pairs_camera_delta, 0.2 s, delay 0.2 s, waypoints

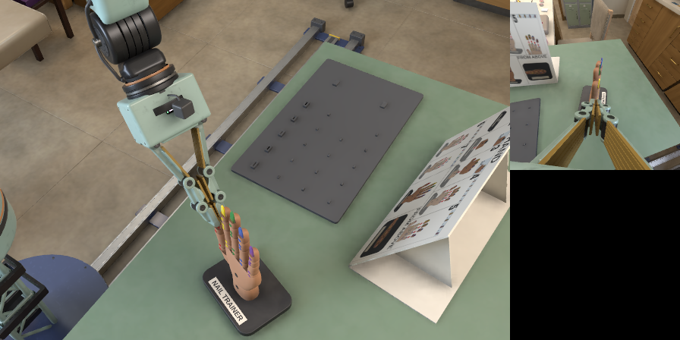R -73 74 947, 38 86 33, -81 48 -33, 1. Base. Camera 968, -5 -63 -78

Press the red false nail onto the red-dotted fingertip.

position x=+0 y=+0 z=+0 rotation rx=+0.2 ry=+0.0 rz=+0.1 grip=-1 | base forward=+0 left=+1 turn_left=+0.0
